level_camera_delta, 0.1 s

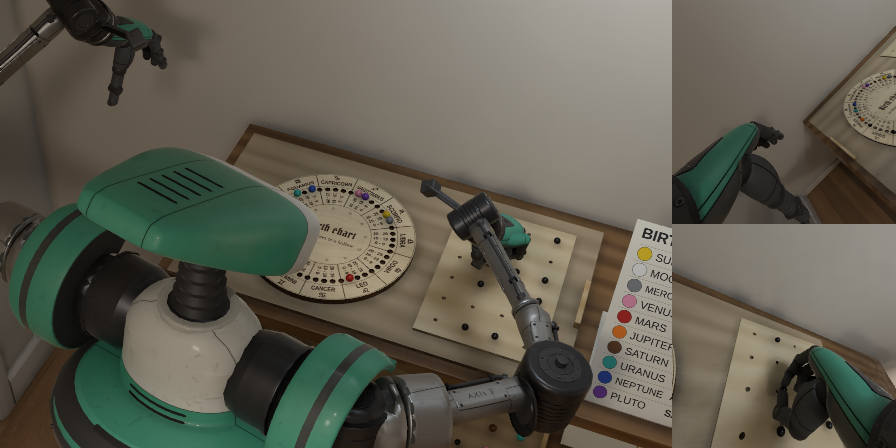R 333 1386 1263, -1 100 1, 71 0 71, 0, tips 18 34 106, 19 56 108, 7 43 68, -10 40 61, -21 39 55. L -262 1127 1394, -1 100 0, -53 0 -85, 96, tips 15 12 123, 21 -106 124, 4 -106 125, -13 -107 122, -28 -104 102. Base. Camera 1414, 4 72 69, 100 -5 0

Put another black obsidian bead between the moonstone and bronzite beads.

R481484499500501500501t500503498i500497498m500500499r500501499l500501499 L500500500 B500500500
